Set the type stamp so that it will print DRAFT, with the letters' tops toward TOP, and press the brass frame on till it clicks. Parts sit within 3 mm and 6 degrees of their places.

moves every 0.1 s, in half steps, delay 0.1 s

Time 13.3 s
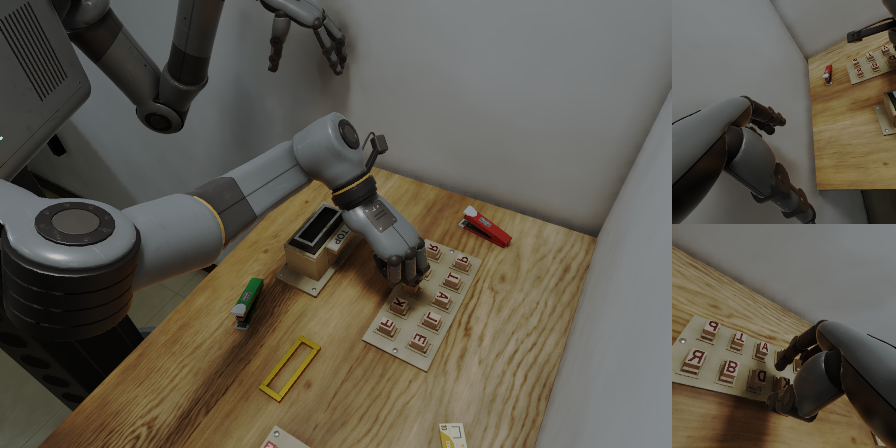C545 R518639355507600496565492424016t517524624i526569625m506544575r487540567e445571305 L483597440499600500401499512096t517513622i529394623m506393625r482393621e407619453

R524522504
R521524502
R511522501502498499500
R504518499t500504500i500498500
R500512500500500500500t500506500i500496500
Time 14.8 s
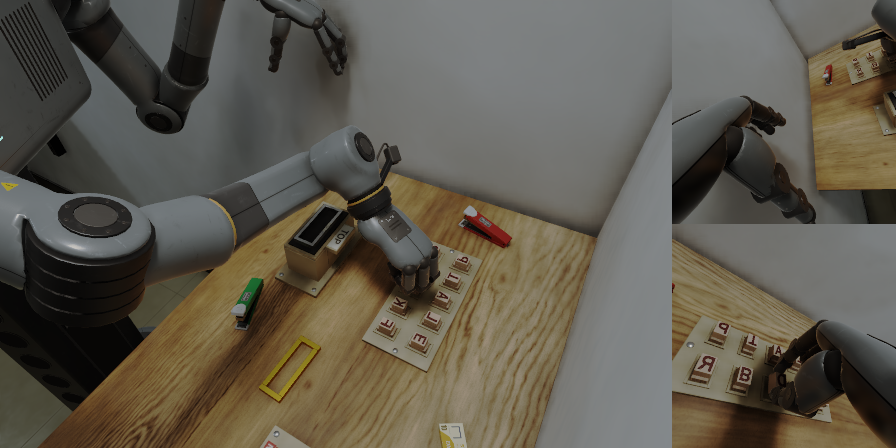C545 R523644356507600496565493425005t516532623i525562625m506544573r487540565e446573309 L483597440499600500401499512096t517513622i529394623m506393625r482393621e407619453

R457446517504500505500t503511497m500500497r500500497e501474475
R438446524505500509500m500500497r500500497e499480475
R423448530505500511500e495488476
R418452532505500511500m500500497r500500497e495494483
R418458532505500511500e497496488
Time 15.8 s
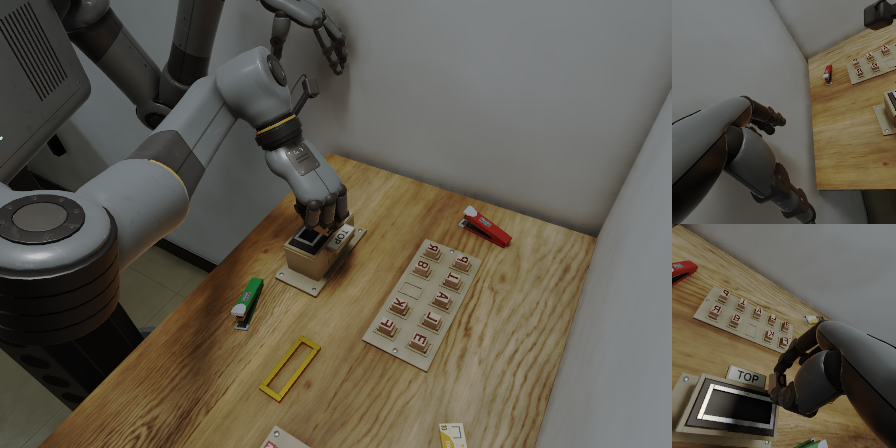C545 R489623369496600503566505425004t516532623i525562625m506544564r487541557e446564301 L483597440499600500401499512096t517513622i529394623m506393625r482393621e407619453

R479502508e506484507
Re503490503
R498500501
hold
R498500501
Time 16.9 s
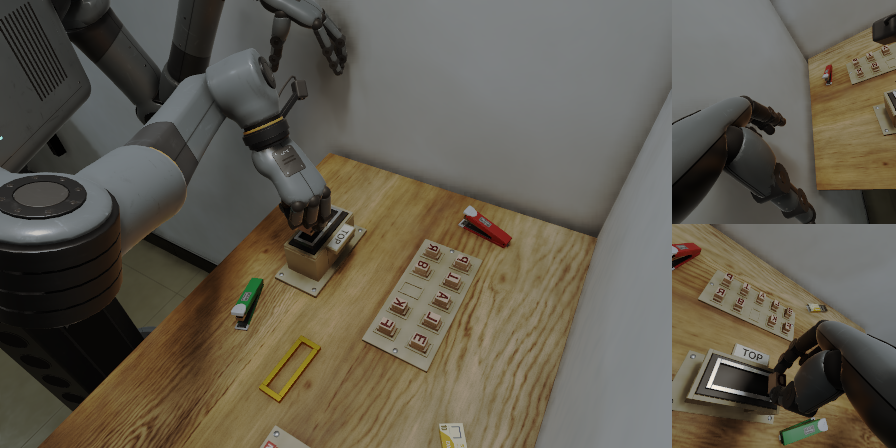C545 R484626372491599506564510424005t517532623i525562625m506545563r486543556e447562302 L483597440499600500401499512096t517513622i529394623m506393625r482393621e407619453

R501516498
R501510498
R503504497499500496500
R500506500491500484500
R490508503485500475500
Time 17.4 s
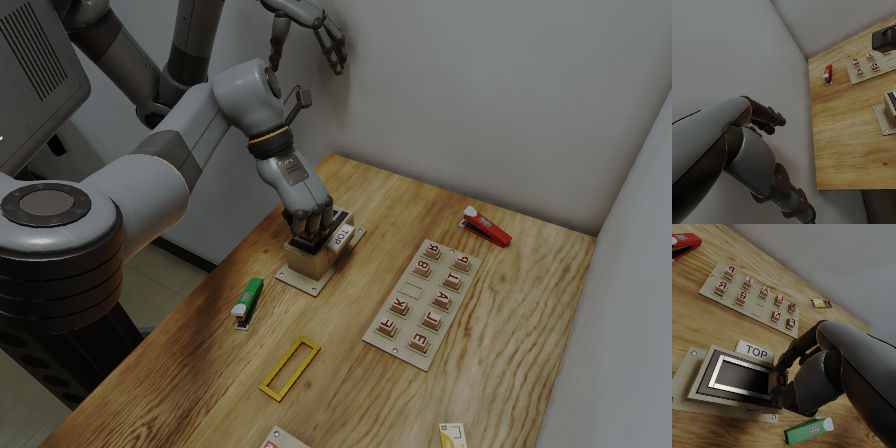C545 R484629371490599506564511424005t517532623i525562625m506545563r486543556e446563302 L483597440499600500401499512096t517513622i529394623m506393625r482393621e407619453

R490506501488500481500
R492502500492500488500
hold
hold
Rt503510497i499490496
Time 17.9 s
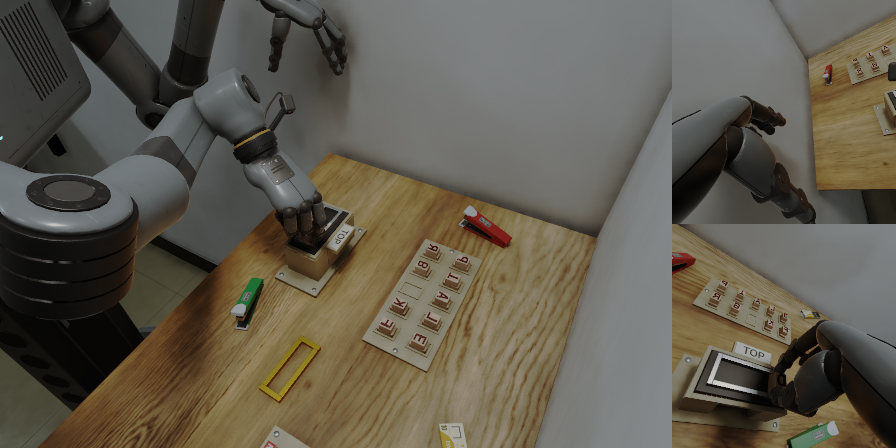C545 R483630372505600497564495423005t517532623i525562625m506545563r486543556e447565305 L483597440499600500401499512096t517513622i529394623m506393625r482393621e407619453

Rt502506498i499493498
Rt502504499i500496499
R500504500499500498500t501501500i500498500
R499504502499500496500t500499500i500499500
Rt500499500i500501500
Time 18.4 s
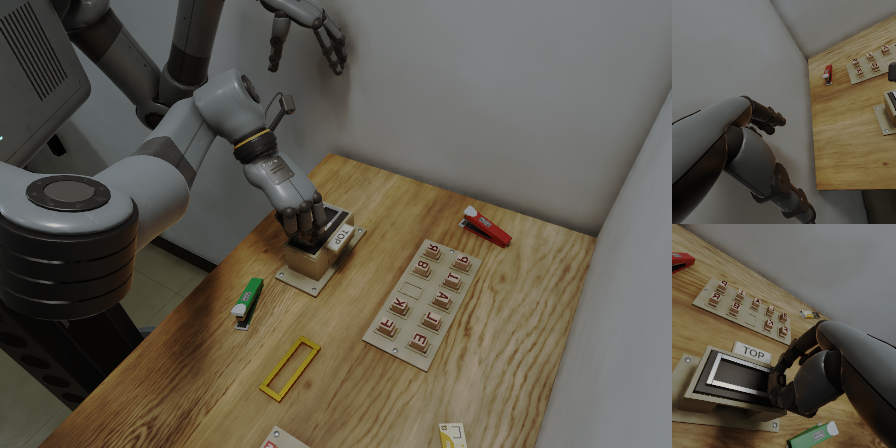C545 R483630371506600497564494423006t517531623i525563625m506545563r486543556e447565305 L482597440499600500401499512096t517513622i529394623m506393625r482393621e407619453

Rt500498500i500501499
R500500500t500496500i500501499
R500494500t500492501i500504500m500499502r500499502
R500478500i500505500m500499505r500499505e504484501
R500468500t500496500i500503500m500500506r500497506
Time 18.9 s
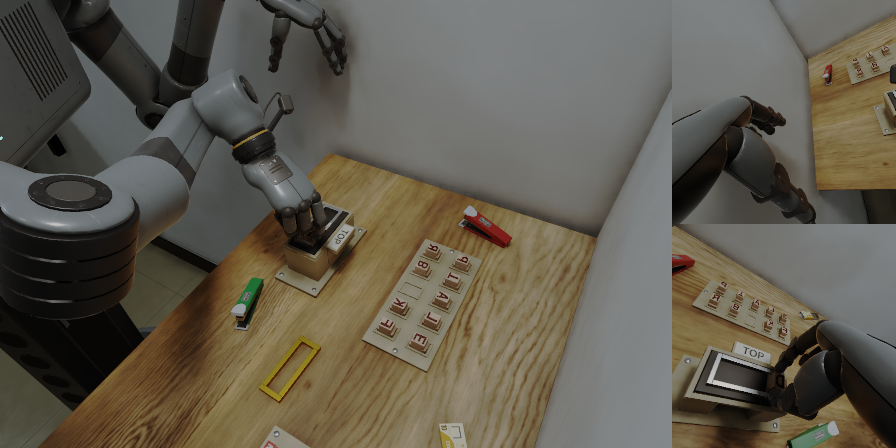C545 R483630372506600497564493423011t517528623i525566624m506545564r486543557e447565306 L483597440499600500401499512096t517513622i529394623m506393625r482393621e407619453

R504472501m500500506r500498506e504480501
R513480501m500500506r500499505e507470504
R532486501m500499505r500500504e509466510
R552490502e508474512
R571500502e507488519
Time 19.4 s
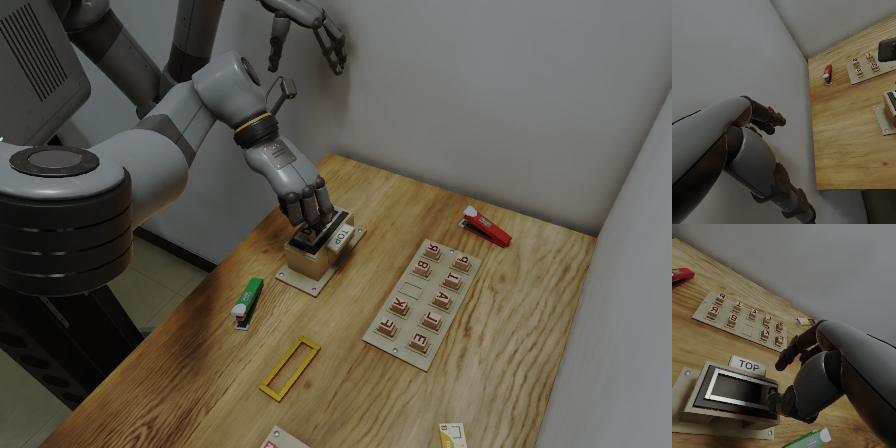C545 R486623372507600497564493423016t517524623i526569625m506544573r487540565e449557306 L482597440499600500401500512096t517513622i529394623m506393625r482393621e407620453

R586512502m500500501e507498525
R592524503500498500500
R592536503
R588544504499498498500
R587544504
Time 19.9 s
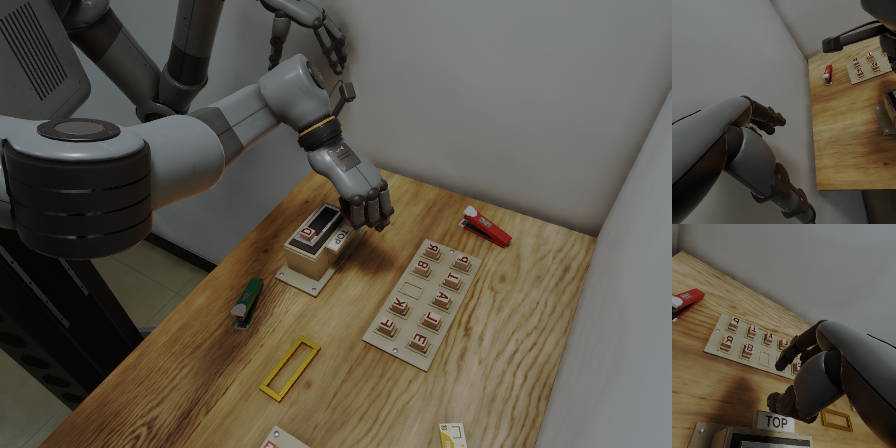C545 R509628372505600496564494424016t517524623i526569625m506544575r487540566e451558314 L483597440499600500401500512096t517513622i529394623m506393625r482393621e407619453

R576542503
R563536501501498498500
R544526502
R527514500
R511506501
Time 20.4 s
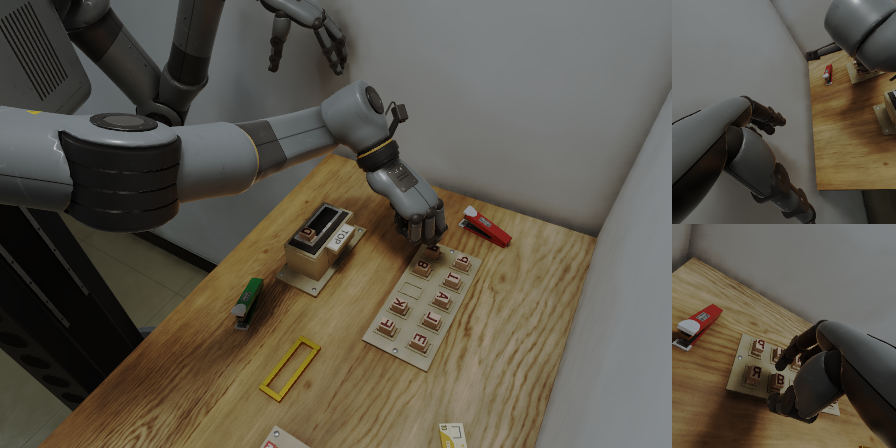C545 R528638373506600496565493424016t517524623i526569625m506544575r487540566e451564327 L483597440499600500401499512096t517513622i529394623m506393625r482393621e407619453

hold
hold
hold
R511508501
R522516504
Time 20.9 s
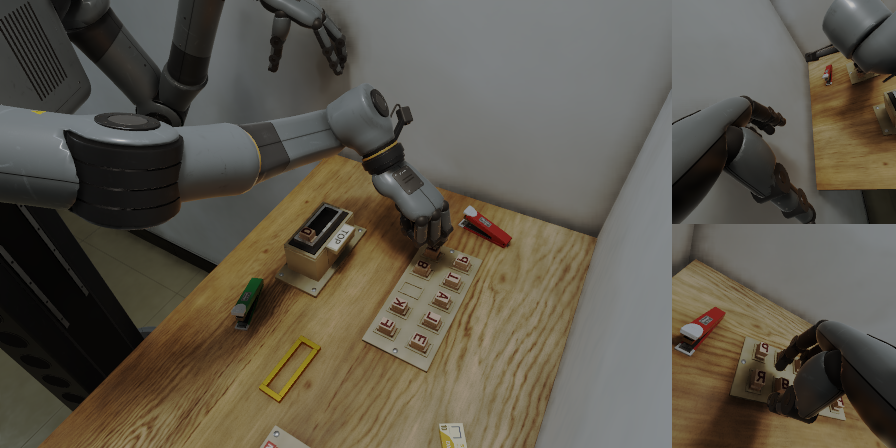C545 R529638373507600496565493425016t517524623i526569625m506544575r487540566e451565328 L483597440499600500401499512096t517513622i529394623m506393625r482393621e407619453

R523524506
R518526503
R509522502
R502516501t500502500i500499500
R500510500t500504500i500497500
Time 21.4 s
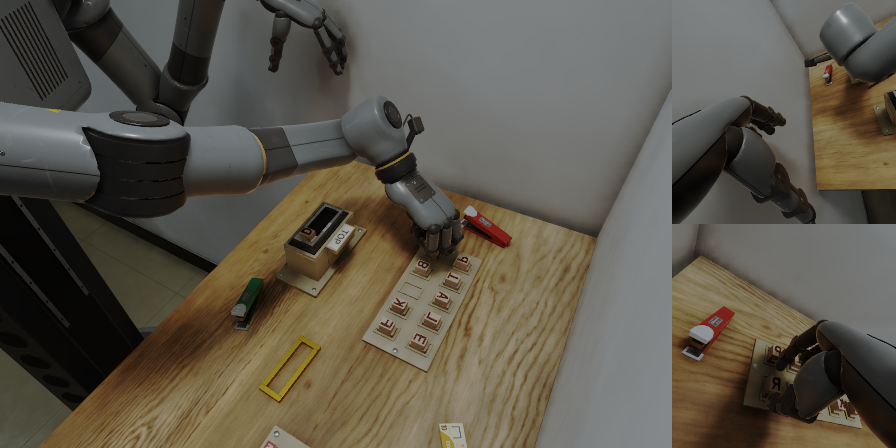C545 R534645374506600496565493425016t517524623i526569625m506544575r487540566e449570337 L483597440499600500401499512096t517513622i529394623m506393625r482393621e407619453

R500508500i500497500
Rt500504500i500497500
Rt500503500i500497500
Rt500503500i500497500
Rt500503500i500496500
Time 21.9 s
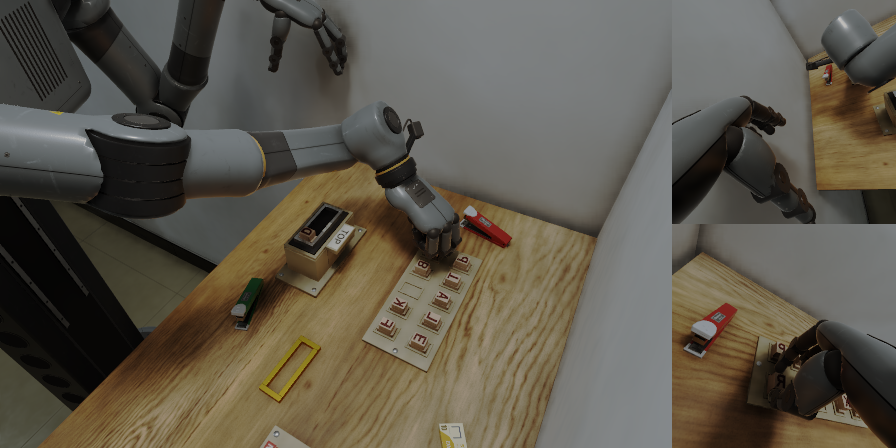C545 R534646374507600496565493425009t517529623i525565625m506544575r487540566e449571337 L483597440499600500401499512096t517513622i529394623m506393625r482393621e407619453

R500494500t500503500
R498488501t500502499i500498499
R494474500t501507498i500494498m500500498r500500498
R483460499501500502500t501511496i499490496m500500497r500500497
R462450498501500504500t501511497i499489497e514462448
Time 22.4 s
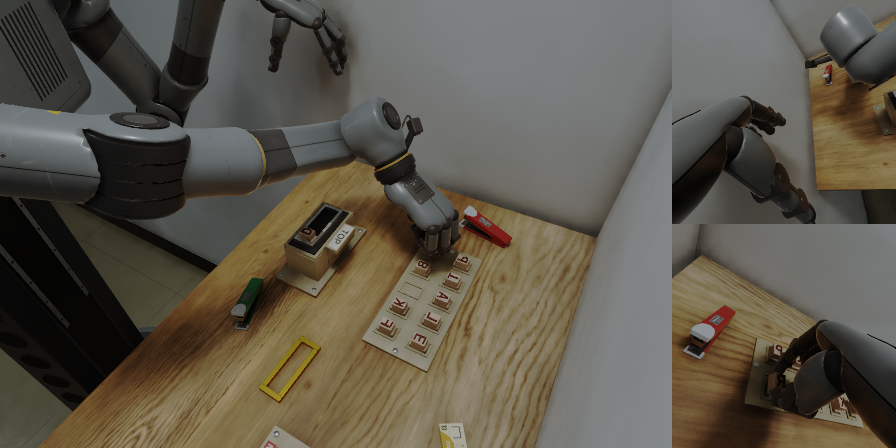C545 R534643374507600496565493425006t517531623i525563624m506544575r487540566e450569335 L483597440499600499401499512096t517513622i529394623m506393625r482393621e407619453

R442448500504500505500t502511497m500500497r500500497
R421450500505500509500i499489497m500500497r500500497
R408452499505500511500m500500497
R402456501505500511500i499489496m500500497r500500497e495476439
R404460501505502511500e494480452
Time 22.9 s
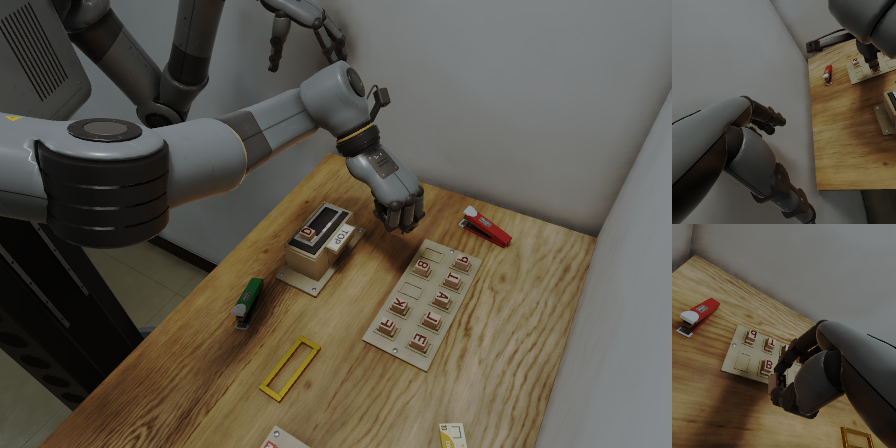C545 R516630374502600500566499425004t516532623i525562624m506544570r487540561e451561318 L483597440499600499401499512096t517513622i529394623m506393625r482393621e407620453

R409470501503502510500m500500497r500501497e493488460
R415482502502500508500
R425492501t503511497m500500497
R440498501r500501499
R456502500
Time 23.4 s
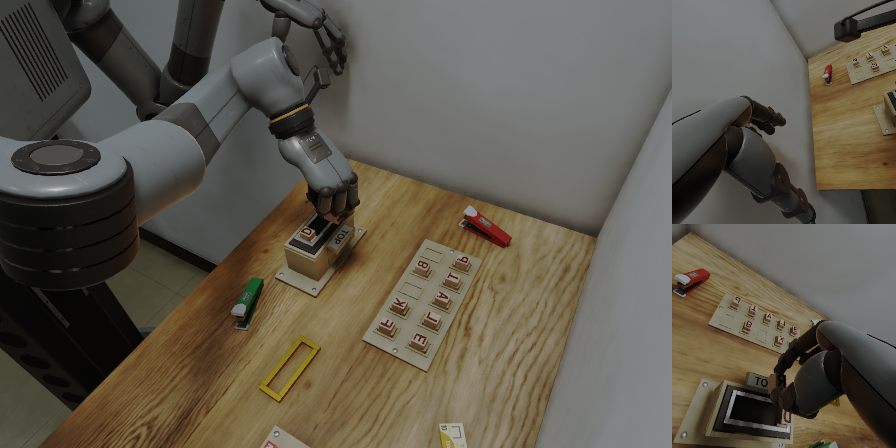C545 R492623375496600504566505425004t516532623i525561624m506544566r487541558e449558307 L483597440499600499401499512096t517513622i529394623m506393625r482393621e407620453

R473502500m500501498r500501499
hold
R496502501
hold
R500500500
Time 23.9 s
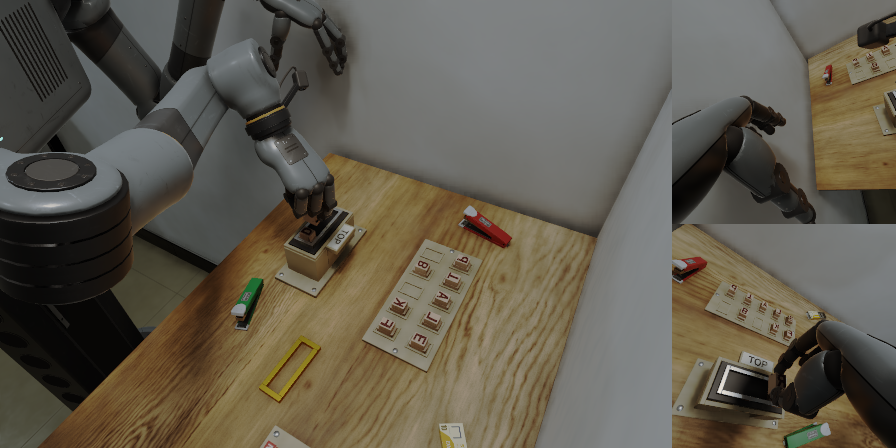C545 R486623375495600503565506425005t516532623i525561624m506545563r487542557e448560305 L483597440499600500401499512096t517513622i529394623m506393625r482393621e407620453

R500500500
R501508502501502504500
R502516501502504506500
R502518501504504507500
R502518501504504507500
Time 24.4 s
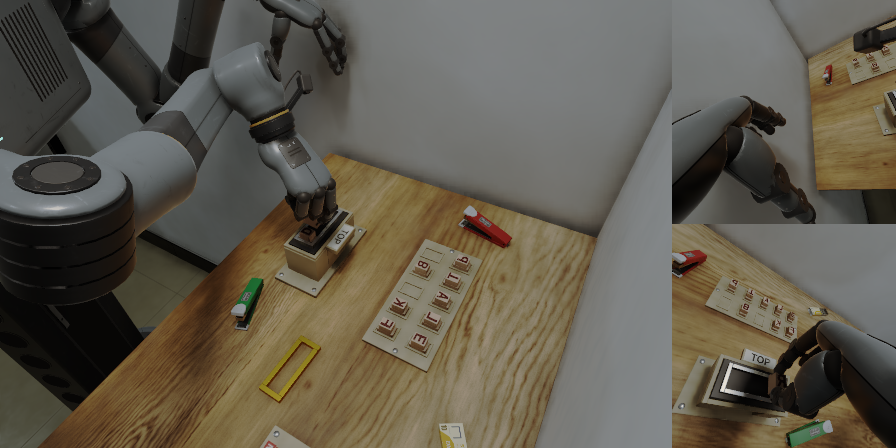C545 R486625375492600504564508423005t516532623i525561624m506545563r487542556e448561306 L483597440499600500401499512096t517513622i529394623m506393625r482393621e407620453

R500516500e501500504
R500514500
R501508498
R503504497499500496500
R500506500491500484500
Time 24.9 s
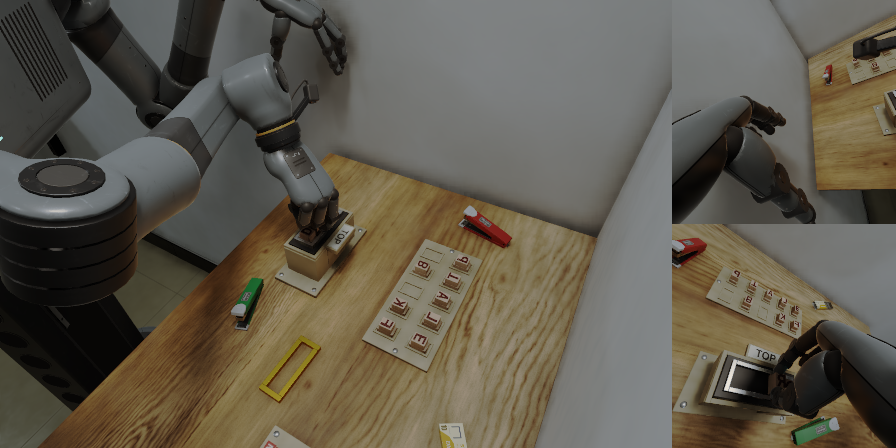C545 R486629375491599506563510423005t516532623i525561624m506545563r487542556e448562306 L483597440499600500401499512096t517513622i529394623m506393625r482393621e407620453

R492508502485500475500
R490506501488500479500
R491504498492500488500
hold
hold
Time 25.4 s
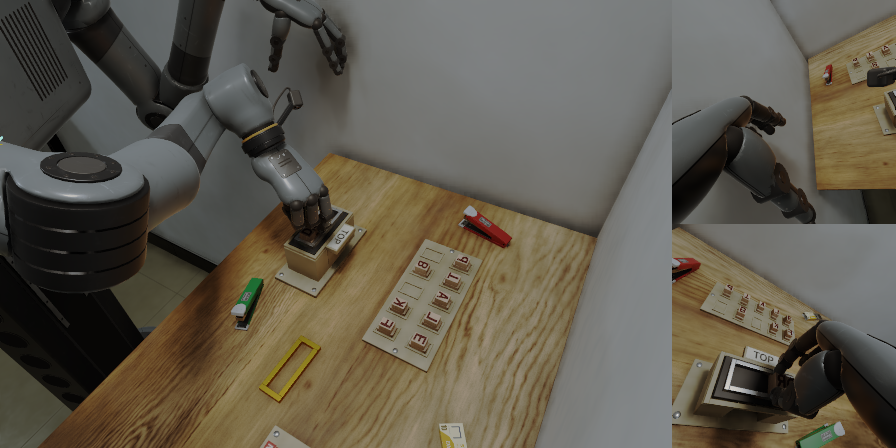C545 R485630375506600497563494423005t516531623i525561624m506545563r487542556e449563310 L483597441499600500401499512096t517513622i529394623m506393625r482393621e407620453

hold
hold
R499502502499500498500t502506499i500495499
R499504502497500497500t500499500i500499500
Ri500501500
Rt500498500i500501499
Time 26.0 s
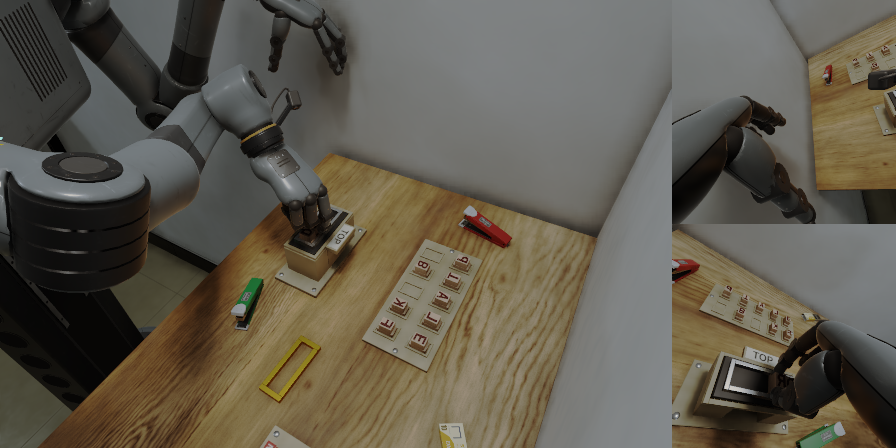C545 R485630375507600496563492423005t516532623i525563625m506545563r487542556e449563310 L482597440499600500401500512096t517513622i529394623m506393625r482393621e407620453

R498500501t500497500i500501499
R498494501t500496501i500502500
R500480500t500495500i500503500
R502466499i500502500m500500502r500499502
R506470498t501497500i500502500m500500506r500499505
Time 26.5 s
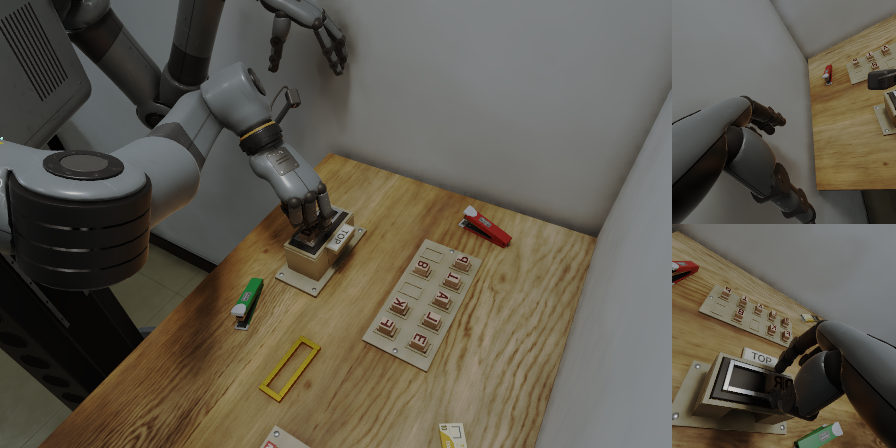C545 R485627375507600495563492423012t516527623i525566624m506545563r487542557e449561310 L483597440499600500401499512096t517513622i529394623m506393625r482393621e407620453

R512478492m500500507r500498506
R532484480i500502501m500500506r500499506
R553488468500498500500t500499501m500500505r500500505e498476480
R571502459m500499505r500500504e495480476
R580516452e494492479
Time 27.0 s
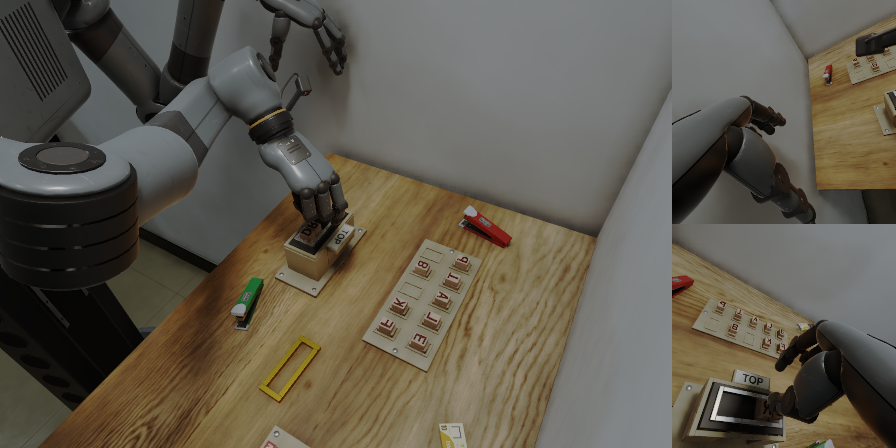C545 R492622371507600495563492423015t517524623i525569625m506545571r487540564e449558307 L482597440499600499401499512096t517513622i529394623m506393625r482393621e407620453

R582528451502498499500e496498487
R578536454
R578540453500498500500
R576542453
R571542457501498498500
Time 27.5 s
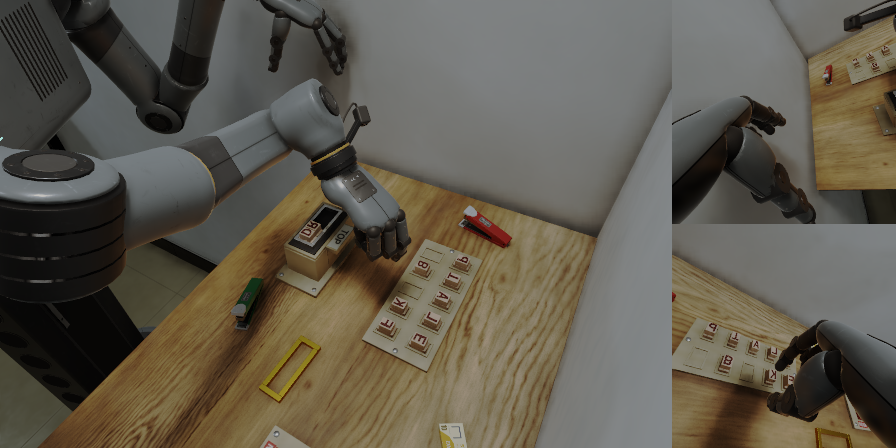C545 R514630358506600496564493424016t516524624i525569625m506544575r487540566e448558304 L483597440499600500401500512096t517513622i529394623m506393625r482393621e407620453

R564538463e501514512
R549526473499498498500
R529516483500498500500
R512508492
hold
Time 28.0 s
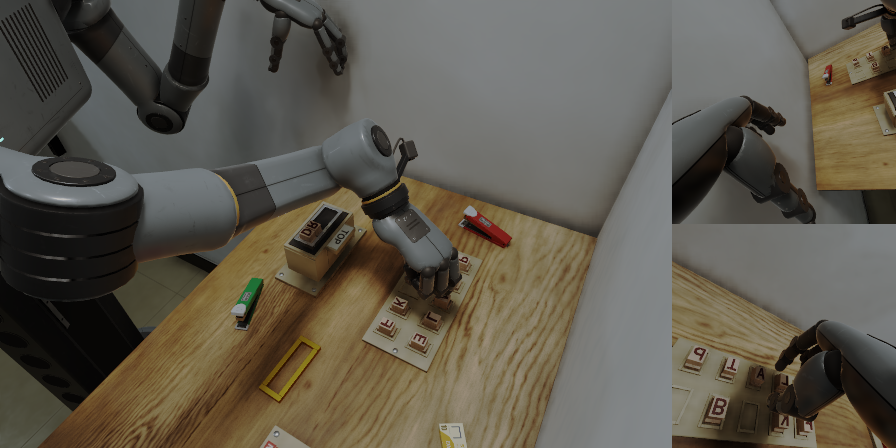C545 R529638349506600496566493425015t516524624i525569625m506544575r487540566e449562307 L483597440499600500401499512096t517513622i529394623m506393625r482393621e407620453

hold
hold
R511508501
R521516502
R524522504
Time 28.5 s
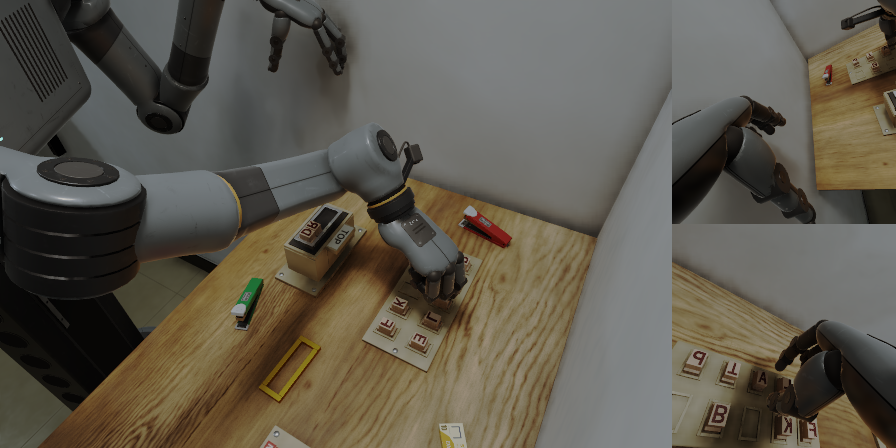C545 R531640348506600496566493425015t516524624i525569625m506544575r487540566e449563308 L482597440499600500401500512096t517513622i529394623m506393625r482393621e407620453

R521524502
R511522503
R502516501t500504500i499496500
R500512500t500506500i499494500
R500508500t500506500i499494500
